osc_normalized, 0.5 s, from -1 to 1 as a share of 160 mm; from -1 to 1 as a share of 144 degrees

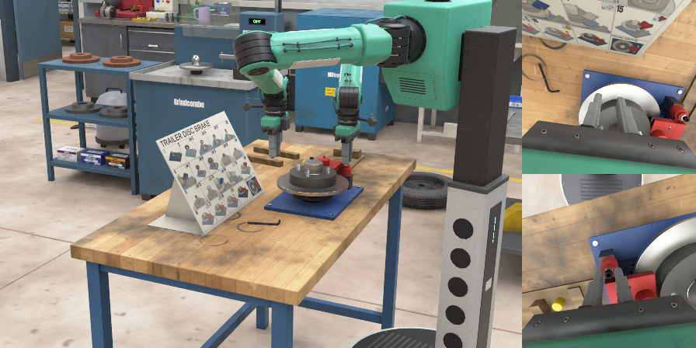R 310 63 109, 0 -1 -100, -19 98 -1, 19. L 430 301 166, 0 0 -100, 24 -97 0, 24. Base. Camera -921 2082 806, 59 -75 -30, -78 -62 0

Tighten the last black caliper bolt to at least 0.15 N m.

[0.003, -0.004, -0.011, 0.001, 0.003, 0.172, 0.65, 0.000, 0.000, 0.000, 0.000, 0.000, 0.000, 0.57, 0.000, 0.000, 0.000]
